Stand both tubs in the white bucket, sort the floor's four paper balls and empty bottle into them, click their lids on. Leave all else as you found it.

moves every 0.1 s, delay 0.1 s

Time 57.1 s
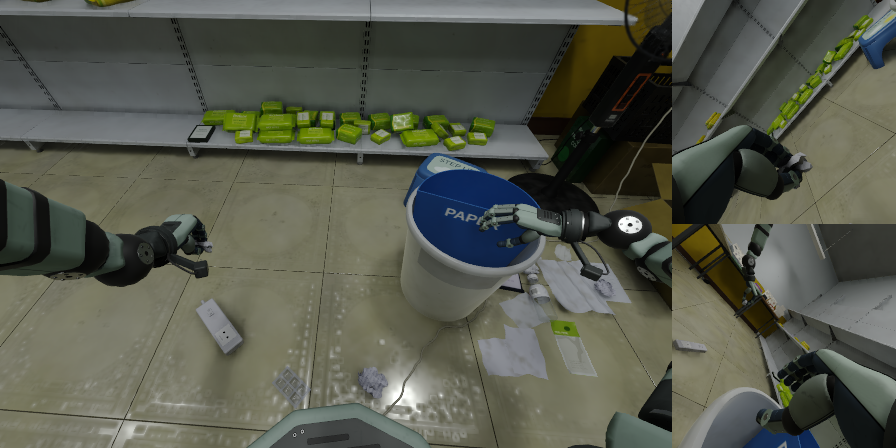C548 R584618348447582524426442534044t513511604i518567605m503567605r489568602e612561282 L431615341499597526503526404007t513471604i517450605m503452606r489455603e437514272 E494548

B467515511
B462517512
B456519514
B451520515
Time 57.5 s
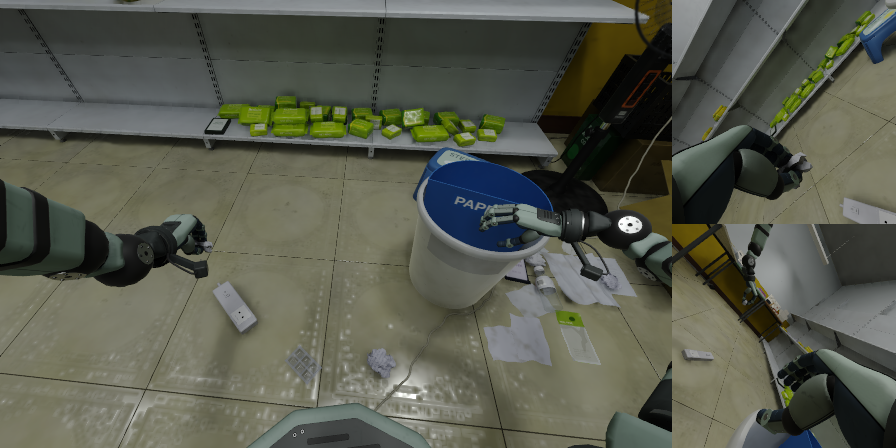C548 R584618348448582524426442534044t513511604i518567605m503567605r489568602e613561283 L431615341499596526503526404007t513471604i517450605m503452606r489455603e437514274 E494548

B446523517
B443524518
B440525519
B436527521
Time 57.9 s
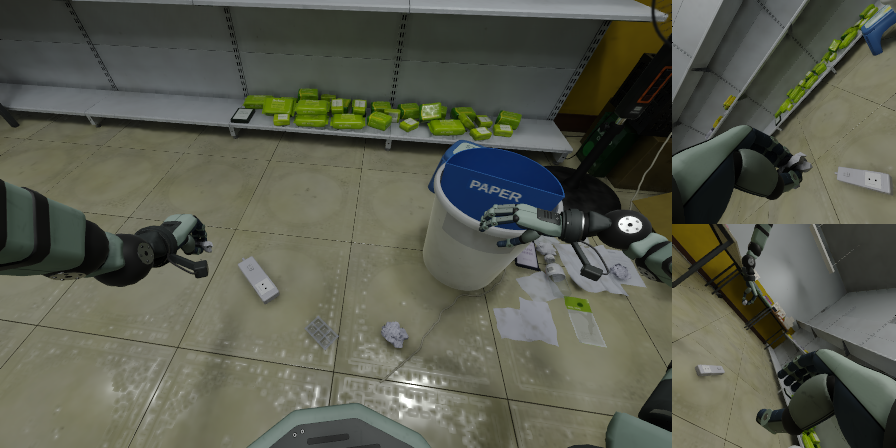C548 R584618348448582524426442534044t513511604i518567605m503567605r489568602e614561284 L431615341499596526503526404007t513471604i517450605m503452606r489455603e438514275 E494548

B434528521
B433528521
B433528521
B433528521
